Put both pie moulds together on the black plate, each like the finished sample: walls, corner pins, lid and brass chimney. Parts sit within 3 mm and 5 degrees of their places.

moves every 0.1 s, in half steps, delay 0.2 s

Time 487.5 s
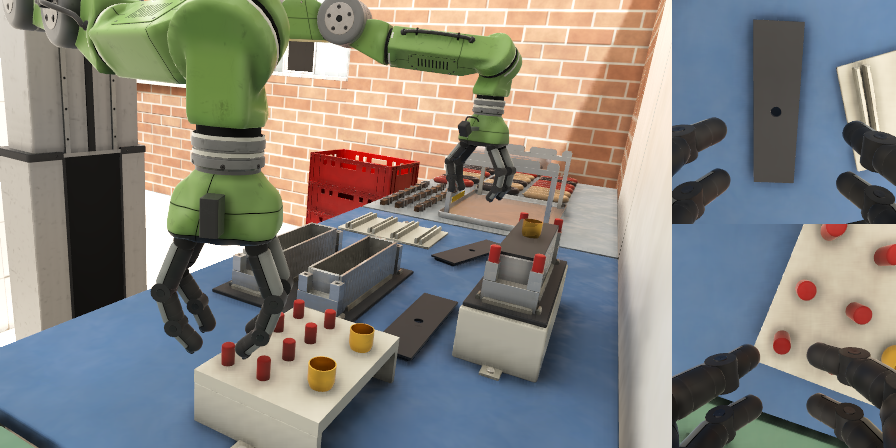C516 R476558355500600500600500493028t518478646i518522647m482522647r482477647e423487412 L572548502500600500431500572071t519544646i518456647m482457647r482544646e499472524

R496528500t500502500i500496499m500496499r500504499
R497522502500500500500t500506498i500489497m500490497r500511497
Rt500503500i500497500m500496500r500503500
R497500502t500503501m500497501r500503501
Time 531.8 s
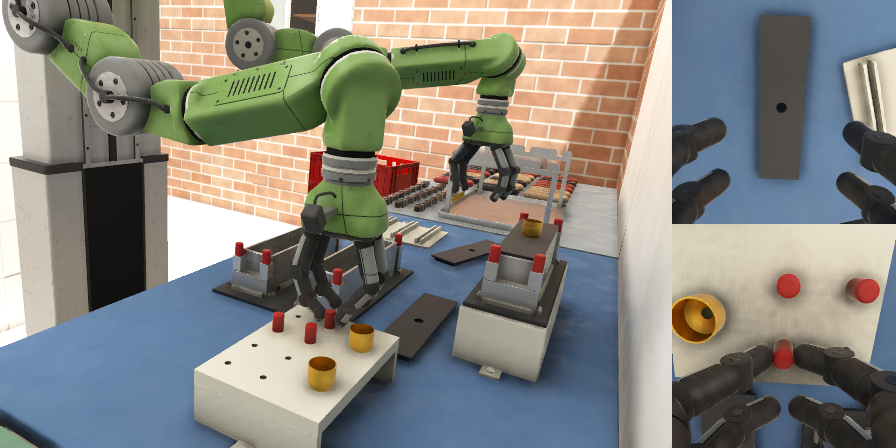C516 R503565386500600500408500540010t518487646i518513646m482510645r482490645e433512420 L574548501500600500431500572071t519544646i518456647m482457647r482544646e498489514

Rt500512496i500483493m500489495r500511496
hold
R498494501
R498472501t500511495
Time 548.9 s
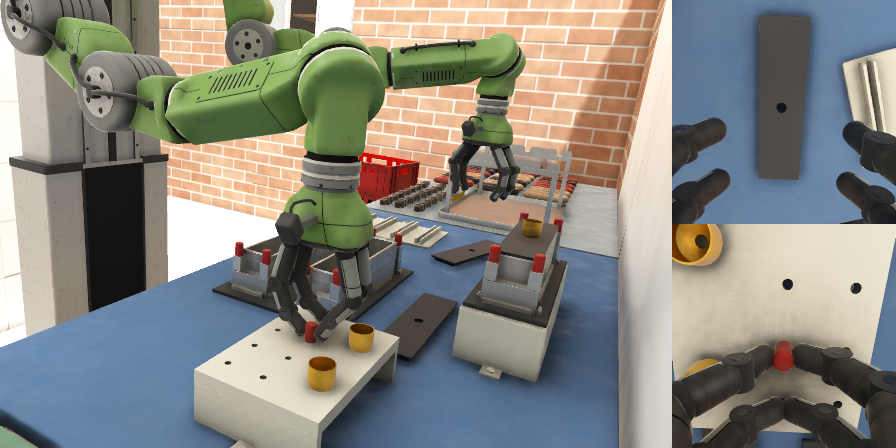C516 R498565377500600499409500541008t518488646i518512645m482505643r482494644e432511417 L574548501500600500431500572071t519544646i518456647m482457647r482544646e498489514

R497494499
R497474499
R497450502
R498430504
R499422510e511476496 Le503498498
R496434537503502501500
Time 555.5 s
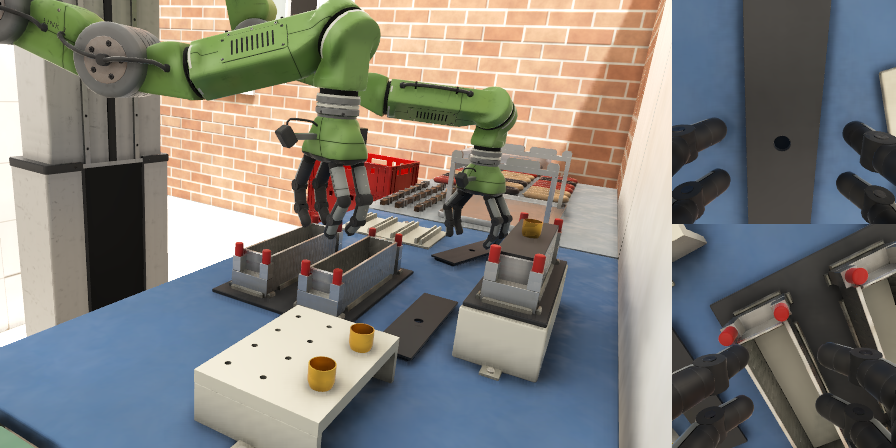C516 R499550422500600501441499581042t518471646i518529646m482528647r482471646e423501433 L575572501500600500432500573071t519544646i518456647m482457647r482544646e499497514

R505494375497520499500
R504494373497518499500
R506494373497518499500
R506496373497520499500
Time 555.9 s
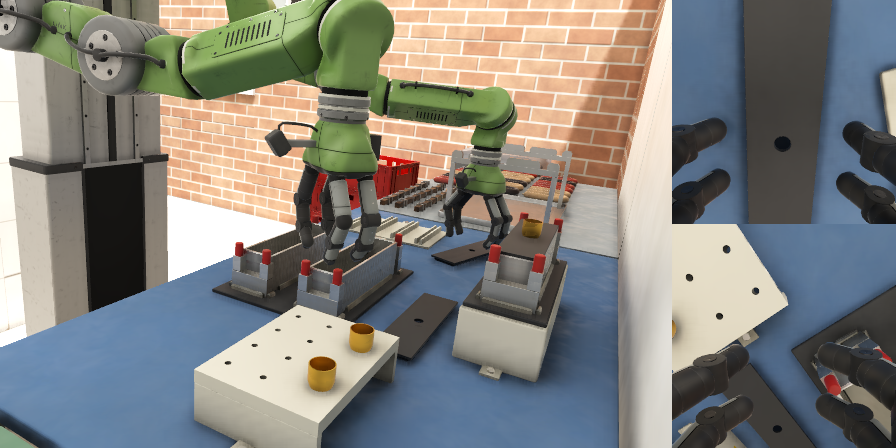C516 R500550395500600501453499588042t518471646i518529646m482529647r482471646e430500424 L575572501500600500432500573071t519544646i518456647m482457647r482544646e499497514

R505496375497518499500
R503494383497518499500
R502494407496514498500
R502494435496510498500
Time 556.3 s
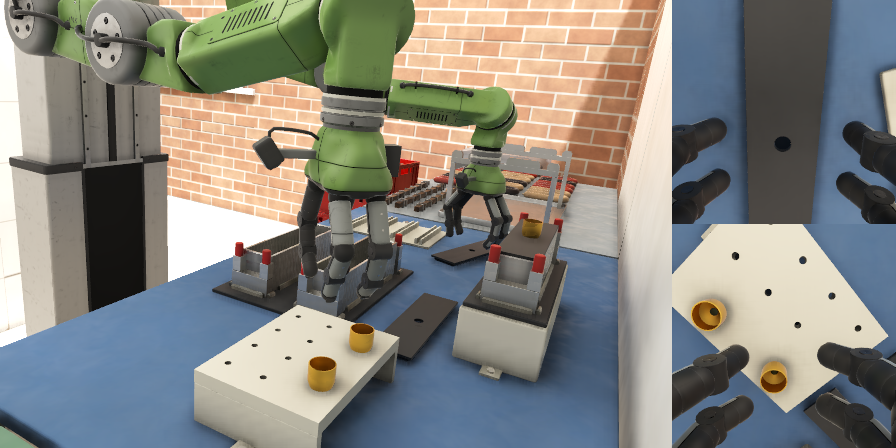C516 R501549371499600501464499593042t518471646i518529646m482529647r482471646e438495410 L575572501500600500432500573071t519544646i518456647m482457647r482544646e499497514

R499496466
R499496489499502498500
L497498502
hold
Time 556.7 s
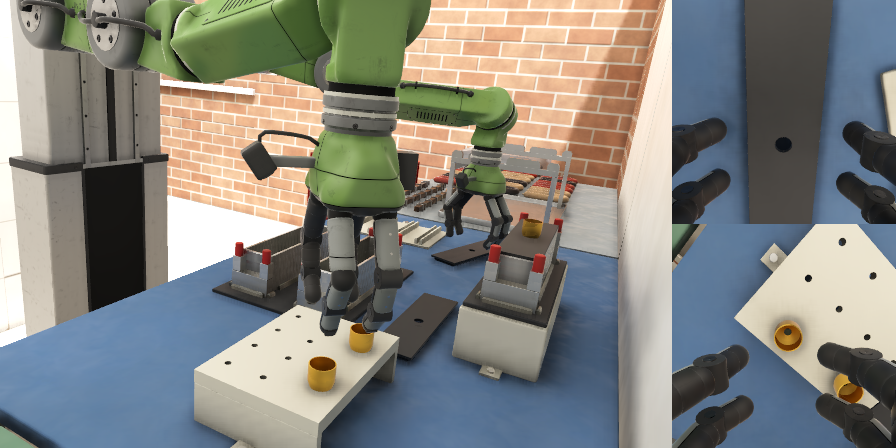C516 R502548352499600500473499596042t518471646i518529646m482529647r482471646e442491401 L575572501500600500432500573071t519544646i518456647m482457647r482544646e499497514

hold
R498500501 L501500502
L505506504502502499500
L505518504
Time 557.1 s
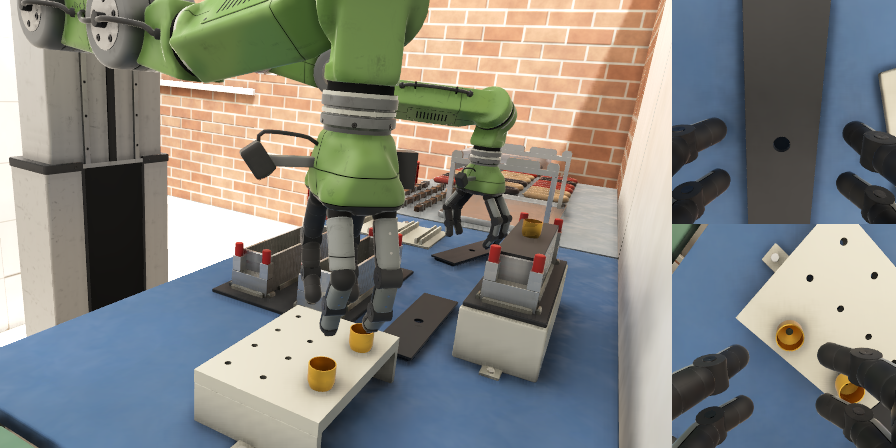C516 R502548352500600500473500596042t518471646i518529646m482529647r482471646e442491401 L574572501500600500432500573071t519544646i518456647m482457647r482544646e499497514

L499528503
L498528501
L496524500
L497512499
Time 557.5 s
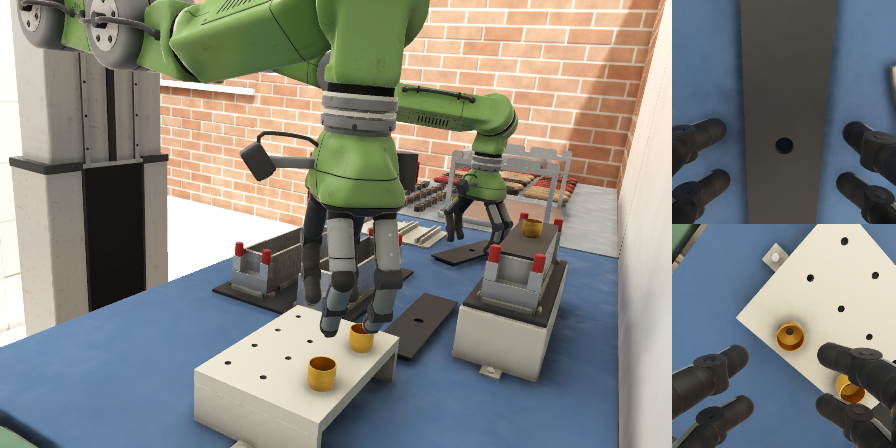C516 R502548352500600500473500596042t518471646i518529646m482529647r482471646e442491401 L576575501500600501432500574071t519544646i518456647m482457647r482544646e501498514

hold
hold
L497500502
Lt500497500i500503500m500503500r500497500
Lt500491500i500509500m500508500r500491500
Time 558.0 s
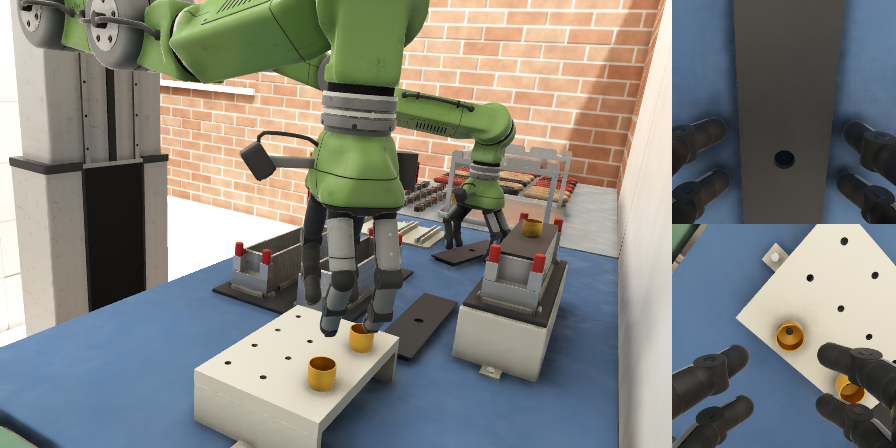C516 R502548352500600500473500596042t518471646i518529646m482529647r482471646e442491401 L576580501500600501432500574071t519544646i518456647m482457647r482544646e501499514

Lt500488500i500512500m500512500r500488500
Lt500490500i500512500m500511500r500489500
Lt500496499i500507499m500507499r500493499
Lt500491498i500515497m500515497r500486497
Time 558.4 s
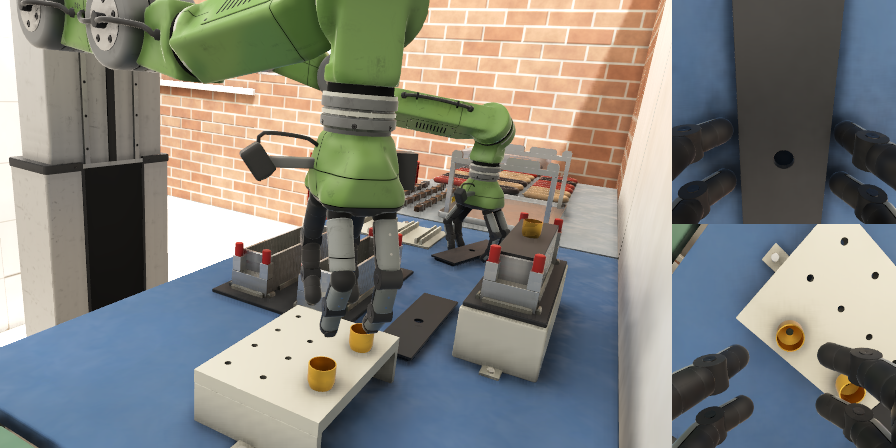C516 R502548352500600500473500596042t518471646i518529646m482529647r482471646e442491401 L576580502500600500432500574057t519536647i518462647m482463647r482537647e501499514

Lt500484496i500524494m500525494r500476494
Lt500483496i500525494m500525493r500476493
Li500524494
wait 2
L498474501
L496450498
Re503506498 L490436490500498500500
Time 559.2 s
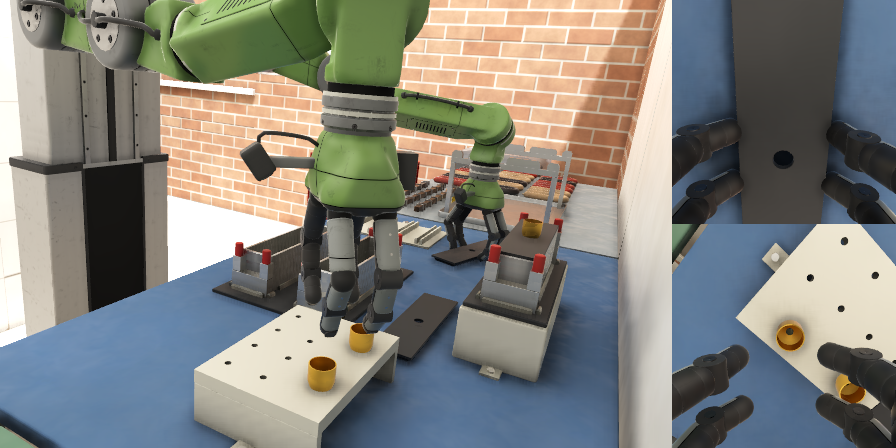C516 R502548352500600500473500596042t518471646i518529646m482529647r482471646e442491401 L576580502500600500432500574050t519533646i518466646m482466646r482533646e501499514

L475434480500496500500
L453438458500494500500
L430448438501492502500
L420458428499488503500e445500481
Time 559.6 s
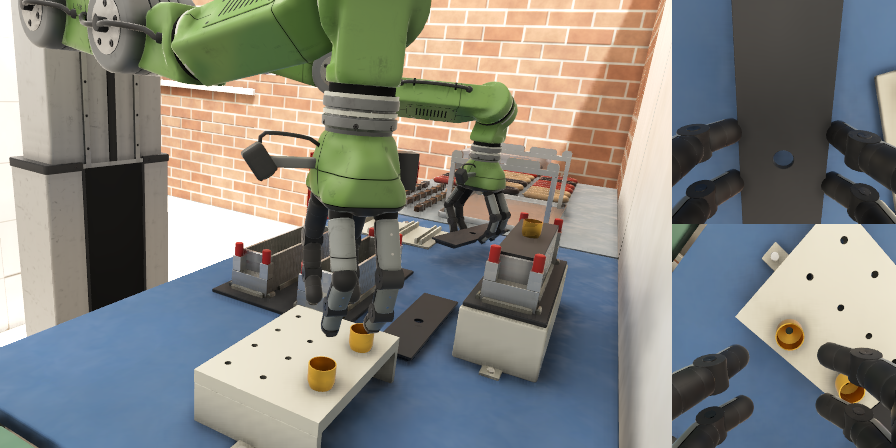C516 R502548352500600500473500596042t518471646i518529646m482529647r482471646e442492401 L573568499501600500431500573050t519533646i518466646m482467646r482533646e497496514

L418466425498488501500
L417470423498488501500
L417470423499488503500
L416470426499488503500
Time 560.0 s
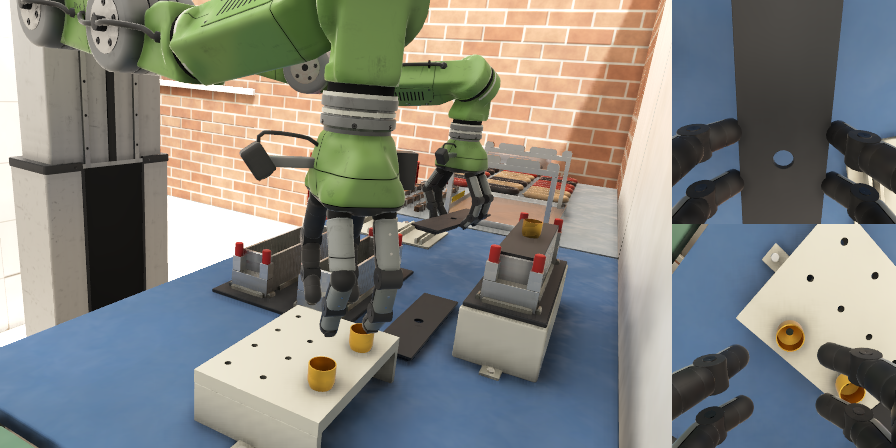C516 R502548352500600500473500596042t518471646i518529646m482529647r482471646e442492401 L557559485501600500426500567050t519533646i518466646m482467646r482533646e483496510

L415470424499488503500e463494487
L415470424499488503500
L417470423499488503500
L417472423498488501500
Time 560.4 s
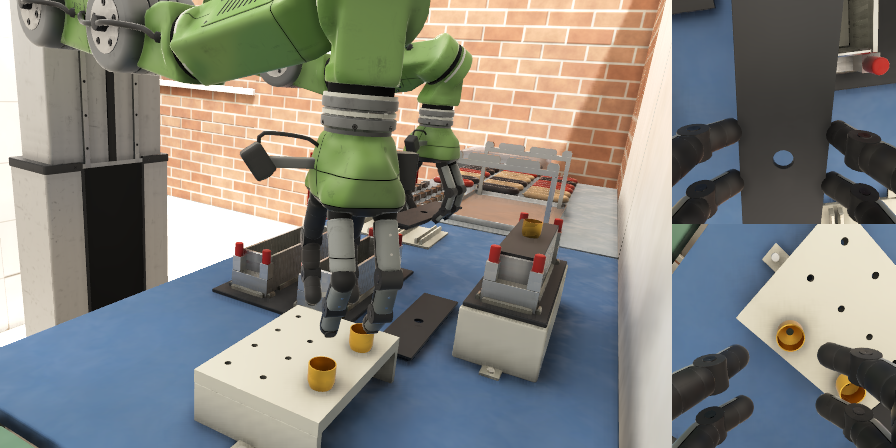C516 R502548352500600500473500596042t518471646i518529646m482529647r482471646e442492401 L539553468501600500420500560050t519533646i518466646m482467646r482533646e472495508

L416476426498488501500
L421484430499488503500
L430498438499490503500
L454524459498494501500
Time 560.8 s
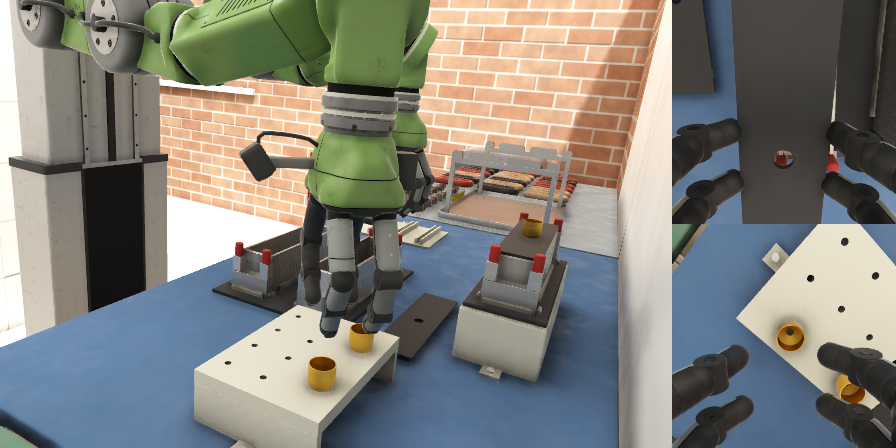C516 R502548352500600500473500596042t518471646i518529646m482529647r482471646e442492401 L524548453501600500416500554050t519533646i518466646m482467646r482533646e465491505

L477546481
L493554495
L498546501
L499526503
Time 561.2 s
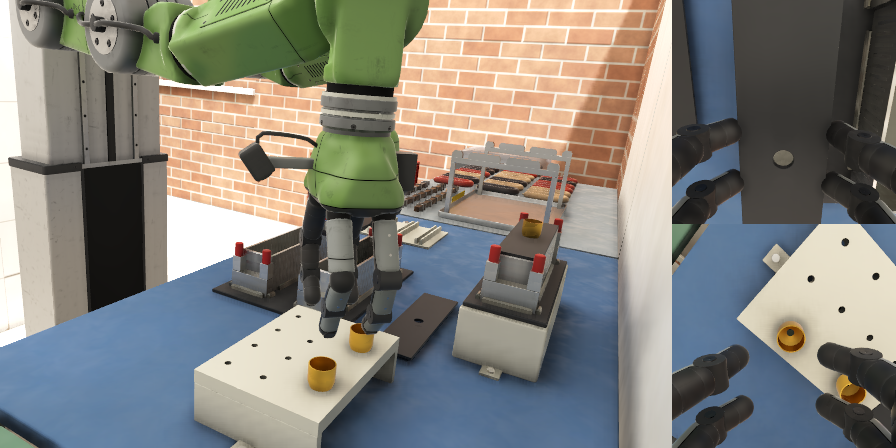C516 R502548352500600500473500596042t518471646i518529646m482529647r482471646e442492401 L511553442500600501413500548050t519533646i518466646m482467646r482533646e463492503

hold
hold
hold
hold
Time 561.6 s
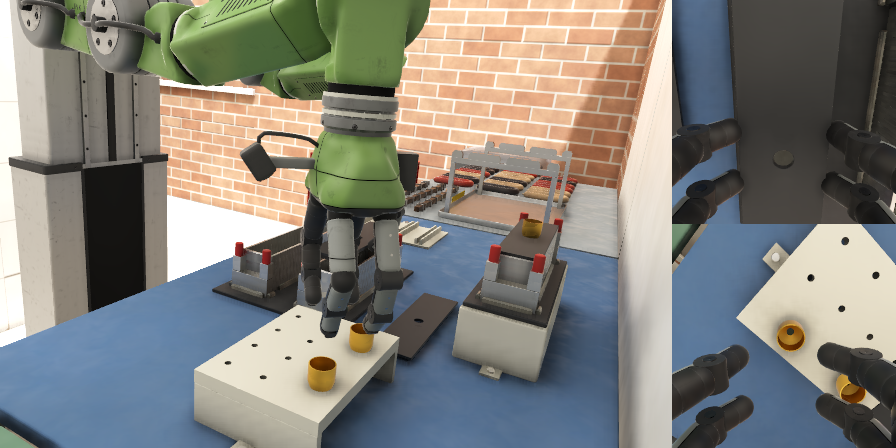C516 R502548352500600500473500596042t518471646i518529646m482529647r482471646e442492401 L511559442500600500413500549050t519533646i518466646m482467646r482533646e463495503

hold
L501500502
L502500503
hold
hold
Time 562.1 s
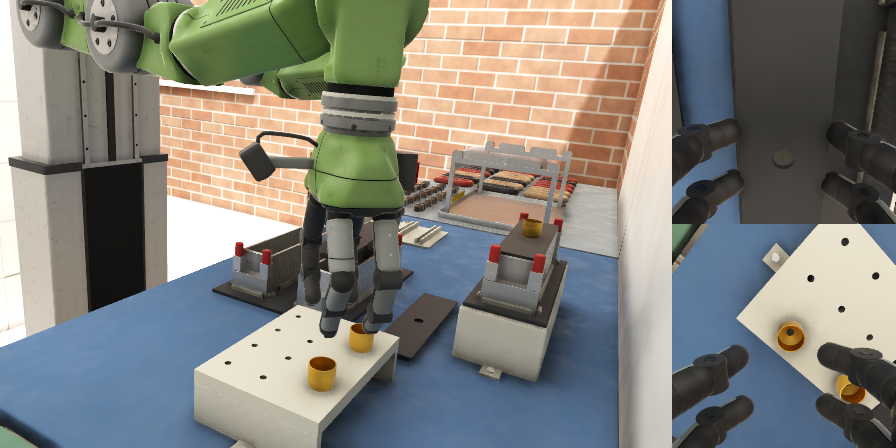C516 R502548352500600500473500596042t518471646i518529646m482529647r482471646e442492401 L511559442500600500413500549050t519533646i518466646m482467646r482533646e463495503

L498498501
hold
L497500502500498500500
L497504502
Re503496498 L497508502e501514497
L497508502e501514497
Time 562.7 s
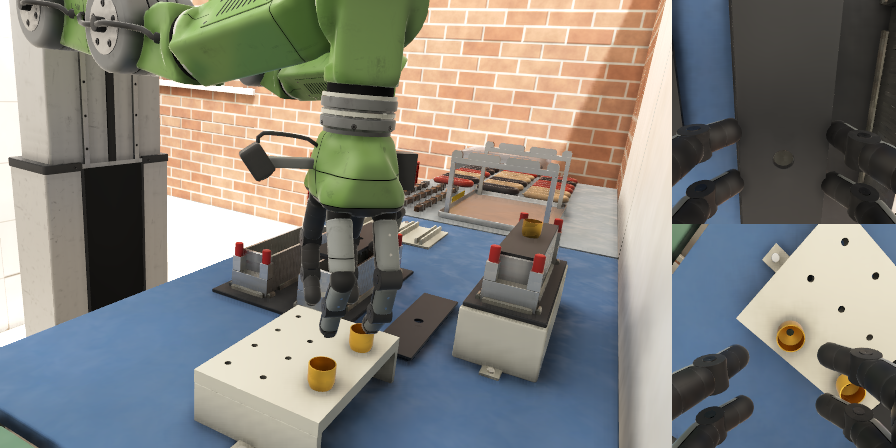C516 R502548352500600500473500596042t518471646i518529646m482529647r482471646e442492401 L511560442500600500412500548050t519533646i518466646m482467646r482533646e463495503

Re502496499 L498508504e501512497
L499508503
L499510503
L498508501
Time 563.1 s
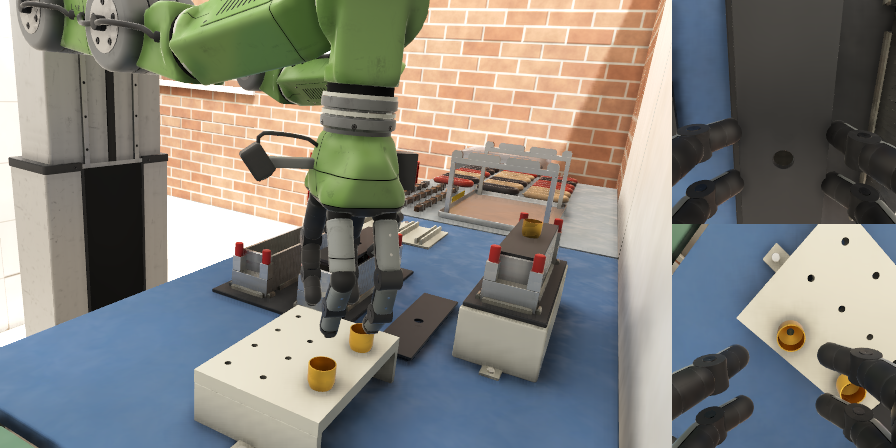C516 R502548352500600500473500596042t518471646i518529646m482529647r482471646e442492401 L511562442500600500412500548050t519533646i518466646m482467646r482533646e463497503

L498508501
L499508503
L499506503
hold
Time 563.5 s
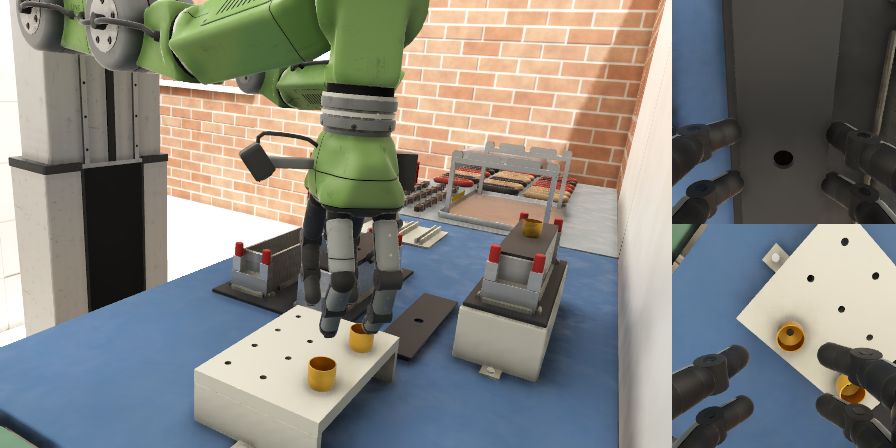C516 R502548352500600500473500596042t518471646i518529646m482529647r482471646e442492401 L511565442500600500412500548050t519533646i518466646m482467646r482533646e463499503

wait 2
Lt500490498i500514497m500515497r500486497
Lt500498500i500503500m500503500r500497500
L498500504t500501500i500499500m500499500r500501500
Lt500501500i500499500m500499500r500501500
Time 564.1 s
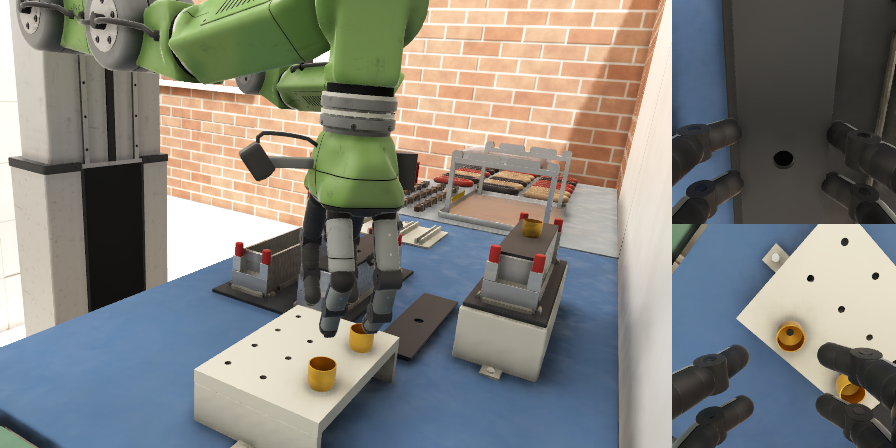C516 R502548352500600500473500596042t518471646i518529646m482529647r482471646e442492401 L511565442500600500412500548052t519534647i518466646m482466646r482534646e463499503

Lt500502500i500499500m500499500r500502500
L499496503t500502500i500498500m500498500r500502500
L499478503t500507500i500493500m500493500r500507500
L502458499t500508500i500491500m500491500r500508500
L513456483502500499500i500494500m500494500r500507500
L529466463
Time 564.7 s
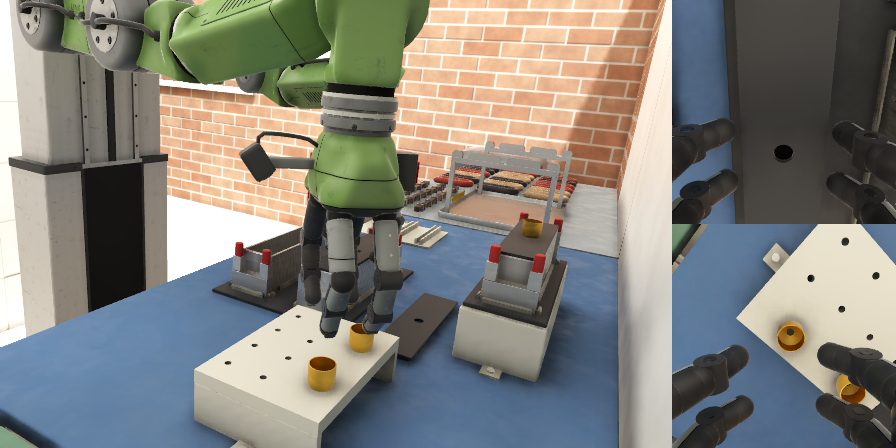C516 R502548352500600500473500596042t518471646i518529646m482529647r482471646e442492401 L511562442500600500412500548063t519539647i518460646m482460646r482539646e463498503

L549482437
L565500419500502500500t500501500
L570516412
L565528417
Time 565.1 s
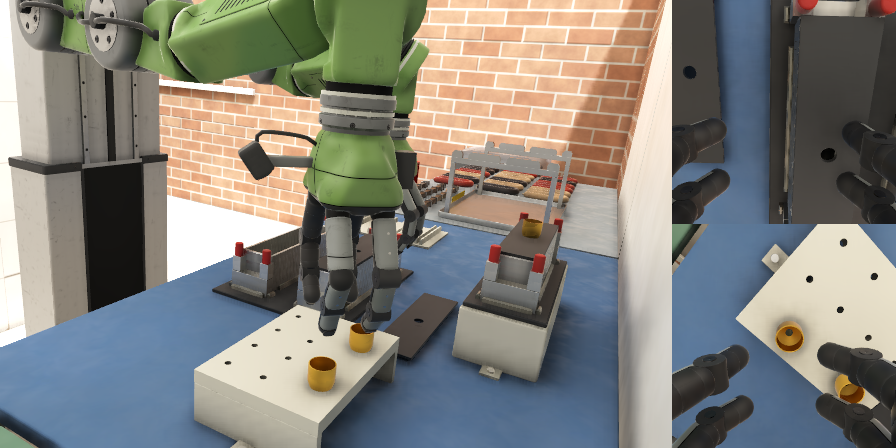C516 R502548352500600500473500596042t518471646i518529646m482529647r482471646e442492401 L519557431500600501412499548071t519543646i518456646m482456646r482544646e470494494

L549540437
L531548462
L514552485
L503548498
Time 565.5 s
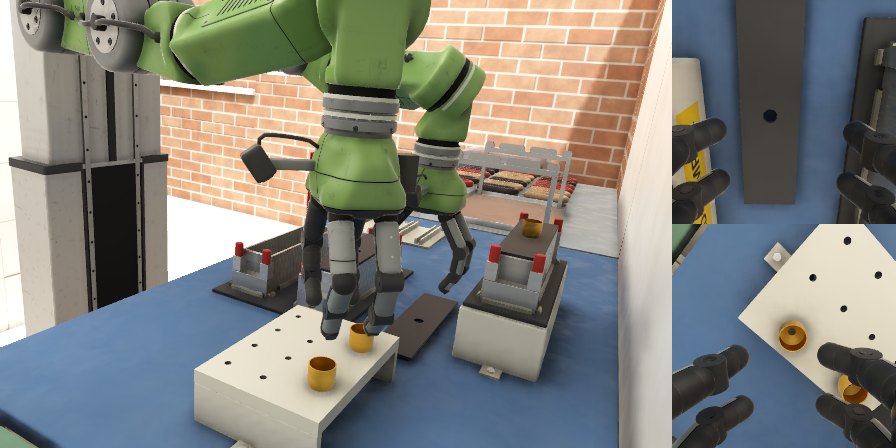C516 R502549352500600500473500596042t518471646i518529646m482529647r482471646e442492401 L531563416499600502413498548072t519544647i518456646m482456646r482544646e484488476

L498530504
L499512503m500498500
hold
Li500498500m500498500
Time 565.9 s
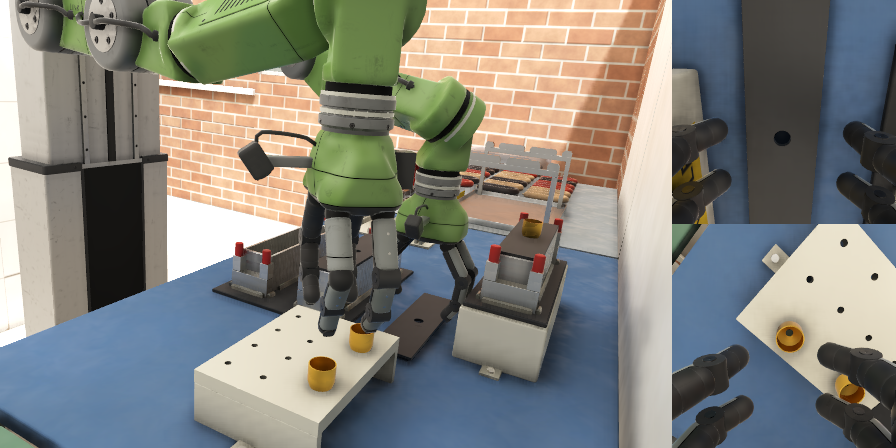C516 R502548352500600500473500596042t518471646i518529646m482529647r482471646e442492401 L533572414500600501413499549071t519544647i518457646m482457646r482544646e487490472

L501500502
L501514502m500497500
L503530501
L503534501i500497500
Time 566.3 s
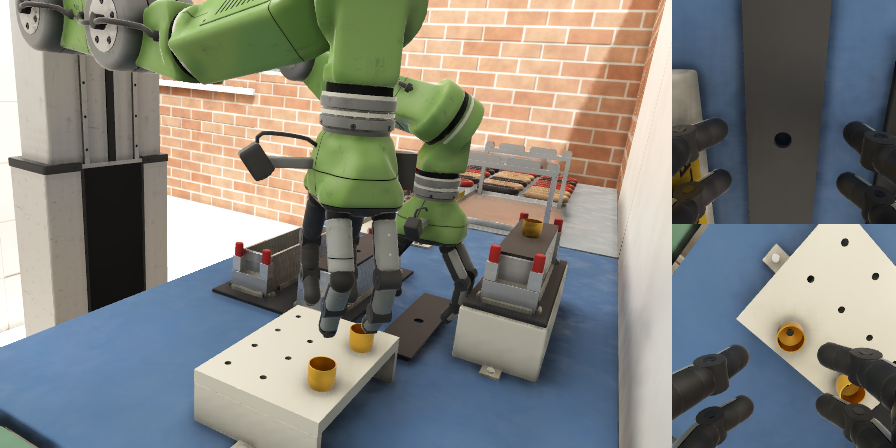C516 R502548352500600500473500596042t518471646i518529646m482529647r482471646e442492401 L533573414500600501413500549071t519544647i518457647m482457647r482544646e486491473

L504528500498500501500m500496500
L504522502i500496500
hold
hold
